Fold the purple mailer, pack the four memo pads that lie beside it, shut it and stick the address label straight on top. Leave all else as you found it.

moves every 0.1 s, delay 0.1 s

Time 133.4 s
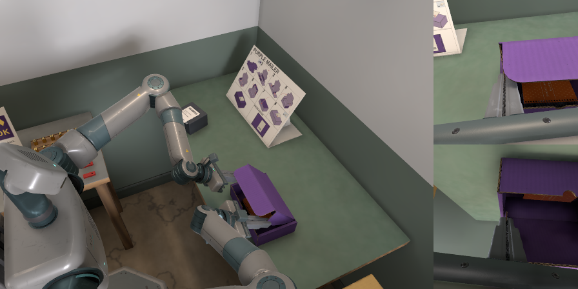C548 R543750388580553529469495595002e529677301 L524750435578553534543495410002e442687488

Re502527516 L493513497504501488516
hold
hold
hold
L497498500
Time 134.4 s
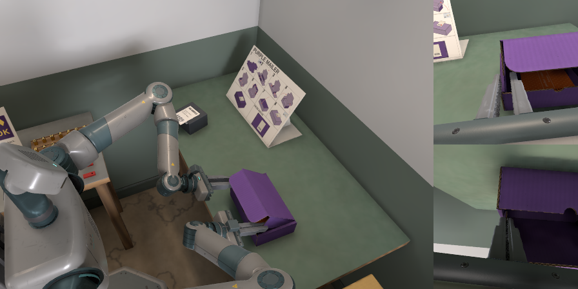C548 R542755387586540532467495594002e530687307 L515751433585542532536497407018e443696488

L468479518507534528504e410423542
L472473511507534528500e418420527
L476467504506534527505e431418509
L481464499505531525500e448421495
L484463497505529523500e462430487
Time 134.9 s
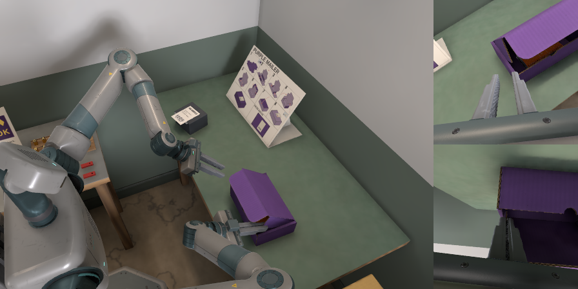C548 R542755387586540532467495594002e530687307 L504743439572569504493514401025e414668501

L486464497504526522503e475450487
L486464498505526521500e485472492
L486465498505526522500e496493498
L487466496505529523511e511504498
L493469489506531525500e533502488
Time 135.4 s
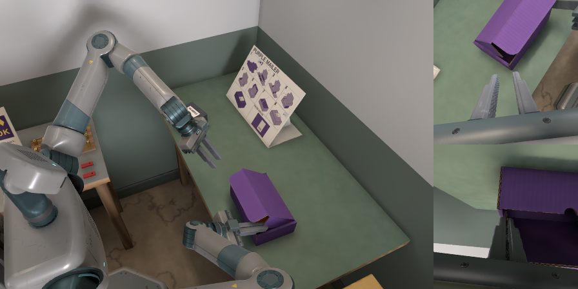C548 R542755387586540532467495594002e530687307 L499730439548587489456513411039e402650497

L504475479506533526516e556497474
L521488467506530524500e576495460
L536500459505527522516e589500449
L547509455505523519500e593507440
L552512454504521517516e592514433
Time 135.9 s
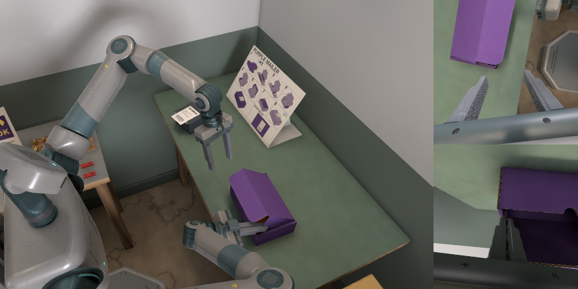C548 R542755387586540532467495594002e530687308 L505724430512598483424498436071e422649489

L553514454505520516500e588520425
L553513454505519515514e584526418
L551513456505519514500e577531413
L545512461504516512500e566532415
L530508473503511508500
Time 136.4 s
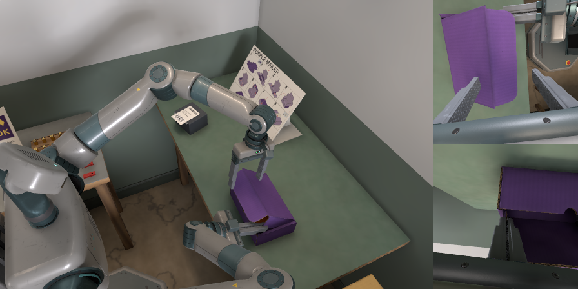C548 R542755387586540532467495594002e530687308 L526729414486598489411482457101e456656461

hold
hold
hold
hold
hold
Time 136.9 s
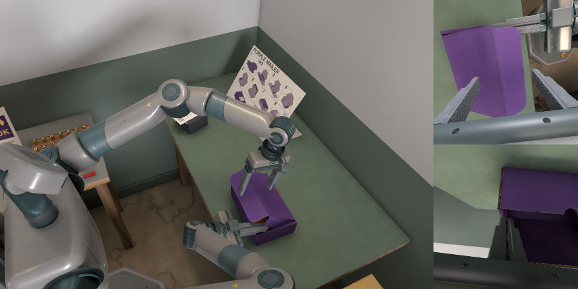C548 R542755387586539532467495594002e530687308 L532731408480598492409478464101e466661446

hold
hold
L499500501
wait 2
L500510501500501500500
L501521501
L501531501
R499499500500500500514 L501533501500502500500
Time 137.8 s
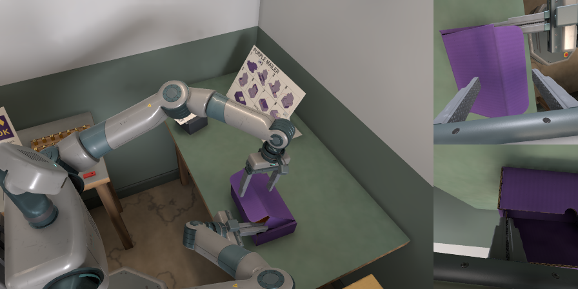C548 R542755387586539532467495594002e530687308 L533734409480598492409478464101e467663446

L501524501e505515499
Le503509498
L499506500
R496498499
R481491495e499497506 L498501500
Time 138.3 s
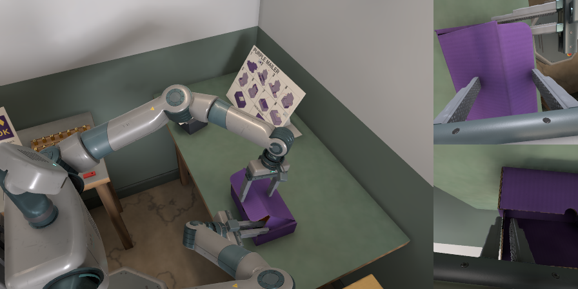C548 R542755387586540532467495594016e530687308 L533742409480598493409479466101e468667447

R468484489e499494508
R470483484
R482488481500500499484
R497494478
R506498477500500500500
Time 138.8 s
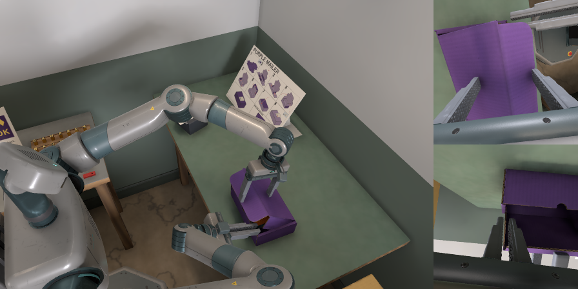C548 R534750382586539532467495594000e530686309 L533742409480598493408479466101e468667447

R517502485496495505500e499483458
R525505497492489510500e496471448
R532506507489484514500e492463444
R532506512489483515500e492472444
R522509513492486512500e495493461
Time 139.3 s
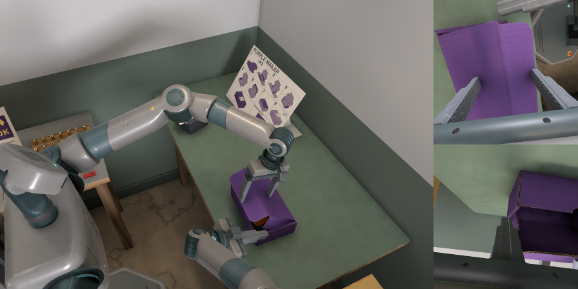C548 R542752379579550537458499591000e530679294 L533742409480598493409479466101e468667447

R510512513e500508480
R502513511
R498512508
R498511504
R498510502 L498500500500500499500
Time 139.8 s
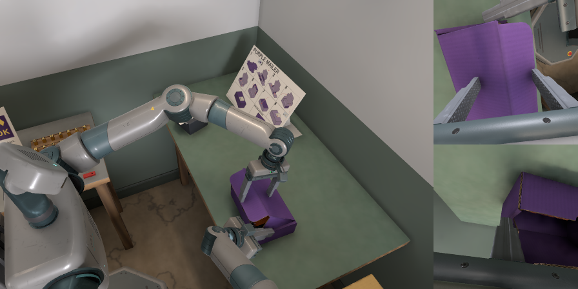C548 R546757383570558541449500586000e529679286 L533742409480598493409479465101e468667447

R499507501 L499503501502500495500
L499507501504500489495
L499510501505500485500
L499511501506500483493e485483518
L500510501506500483500
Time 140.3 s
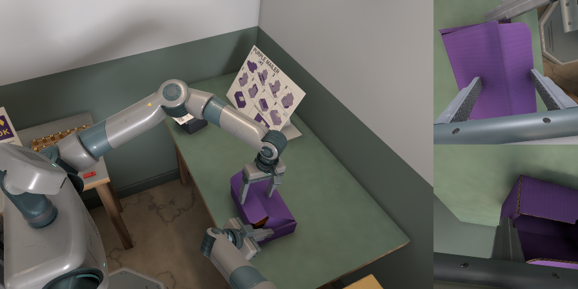C548 R546758383571557542449500586000e530681286 L533744409491600497407491465090e466665450

L501509501506500483495
L501509501505500484500
L501509501505500484494
L503509502506500482495
L504509502507500480490e491483501
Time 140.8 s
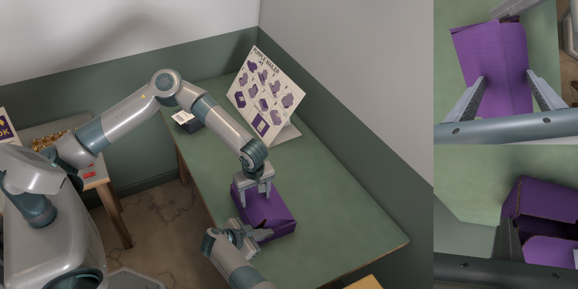C548 R546758383571557542449500586000e530681286 L534748409513599505408514465079e460658455

L504509502507500479490e492482498
L502510500507501480492
L499511499505501485500
L496512498
L494512498499500501500
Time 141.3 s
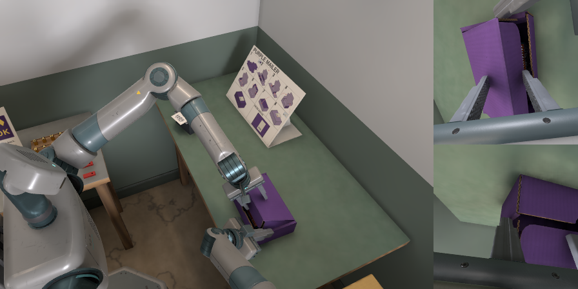C548 R546758383571557542449500586000e530682286 L535752410537592515414540467065e457652455

L494511498496500509497
L493510498494500517500
L493509498492500522503
L493507498491501524500e514529499
L493507498491501525503e515531496
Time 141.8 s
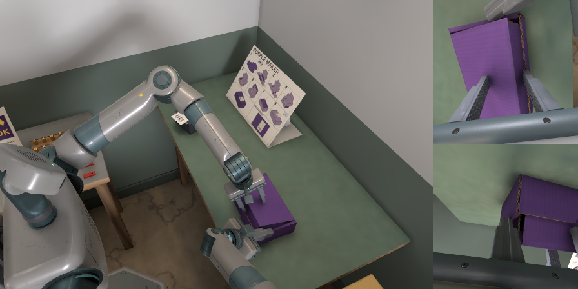C548 R546758383571557542449500586000e530682286 L533755409524597510410526465066e459656456

L493509498492501522500e515530494
L494512498493500518500e514528493
L496514498
L497514499
L497510499
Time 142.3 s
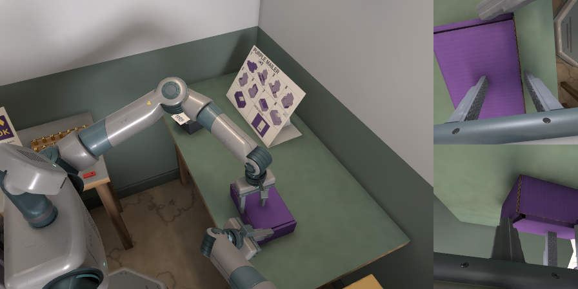C548 R546758383571557542449500586000e530681286 L532759409500600500407500464070e464665454

hold
hold
hold
R498493496 L498492499
R498480492e496482489 L498479499
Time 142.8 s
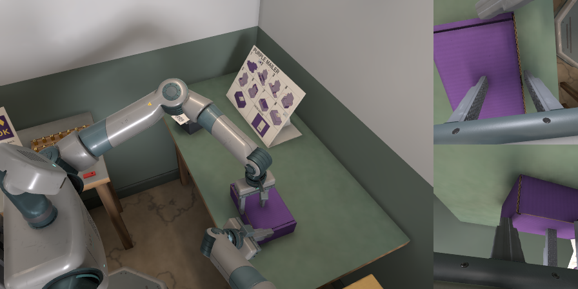C548 R546758383571557542449500586000e530682286 L532760408501600500407501464070e464666454

R498463491e492469486 L498462500
R497448494e490460485 L498447500
R497444501e489459492 L497444500
R498449507e490464499 L497449500
R500465509 L499465500
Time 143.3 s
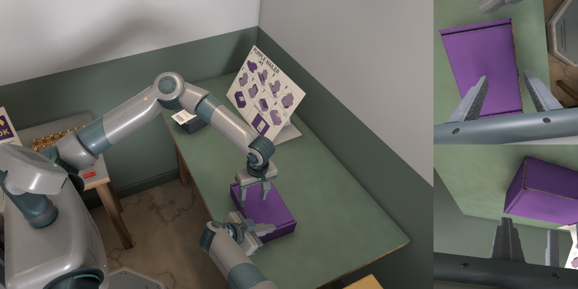C548 R546743381570558542449500586000e527671281 L531745408499600500407499464070e462660454

R500480507
hold
hold
L498498500
hold
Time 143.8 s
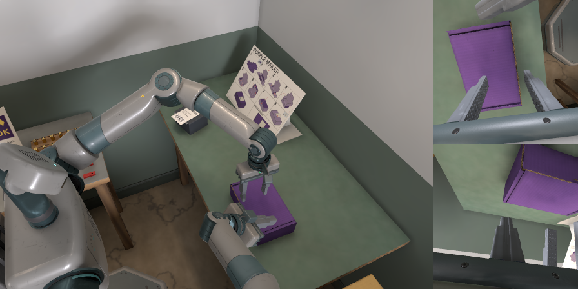C548 R546737383570558541449500586000e525665282 L532739408499600500407499464070e461656453

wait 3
R499500501
hold
hold
B500499504
B500498517
B500495536
